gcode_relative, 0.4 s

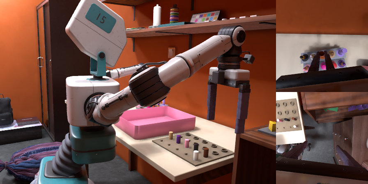R 389 -470 246, 0 0 -100, 0 -100 0, 128. L 596 636 112, 46 21 -86, 42 -91 0, 20. Base. Camera -87 -1075 463, 30 94 -17, 95 -30 2

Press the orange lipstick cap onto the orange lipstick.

T2 G91 G1 X-0.1 Y0.4 Z-16.8 A0.0 B0.0 C0.0 S0.3
